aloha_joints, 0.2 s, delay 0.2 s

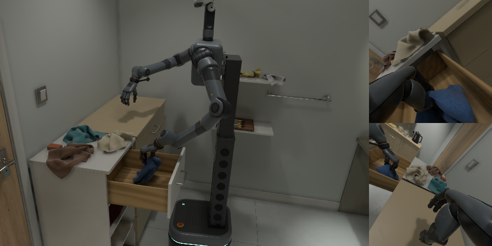R joints 40 54 -57 107 69 -48 -12, 545 -85 1090, 0 0 -100, 42 91 0, 58, tips 17 10 123, 27 84 124, 6 84 124, -16 84 121. L joints -28 43 -30 94 -33 -14 72, 350 312 871, 10 -2 -99, -99 8 -10, 2, tips 16 -33 125, 24 -52 125, 6 -52 126, -12 -46 120. Torso joints 917. Base. Camera 37 1776 1735, 6 -92 -38, -99 -9 5
[-0.486, 0.755, -0.518, 1.634, -0.577, -0.239, 1.261, 0.03, 0.016, -0.033, 0.125, 0.024, -0.052, 0.125, 0.006, -0.052, 0.126, -0.012, -0.046, 0.120, 0.706, 0.937, -1.001, 1.866, 1.212, -0.831, -0.203, 0.60, 0.017, 0.010, 0.123, 0.027, 0.084, 0.124, 0.006, 0.084, 0.124, -0.016, 0.084, 0.121, 0.917, 0.000, 0.000, 0.000]

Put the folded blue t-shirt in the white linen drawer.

[-0.409, 0.869, -0.676, 1.622, -0.461, -0.319, 1.299, 0.00, 0.019, -0.058, 0.116, 0.023, -0.037, 0.120, 0.006, -0.043, 0.122, -0.013, -0.045, 0.119, 0.706, 0.936, -1.002, 1.865, 1.212, -0.831, -0.203, 0.60, 0.017, 0.010, 0.123, 0.027, 0.084, 0.124, 0.006, 0.083, 0.124, -0.016, 0.084, 0.121, 0.917, 0.000, 0.000, 0.000]
